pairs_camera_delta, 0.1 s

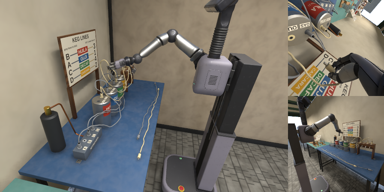R -239 -200 1088, -90 3 44, -39 43 -82, 8, tips 12 28 105, 20 50 106, 5 47 105, -8 36 47. Base. Camera 726, 5 -87 -48

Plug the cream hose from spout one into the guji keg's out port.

position x=-8 y=+26 z=+16 rotation rx=+0.3 ry=-0.6 rz=+0.2 grip=-8 thumb thumb_x=+2 thumb_y=+17 thumb_z=-6 index index_x=-2 index_y=-10 index_z=-3 middle middle_x=+0 middle_y=-8 middle_z=-4 ring ring_x=+0 ring_y=+0 ring_z=+0 | base forward=+0 left=+0 turn_left=+0.0
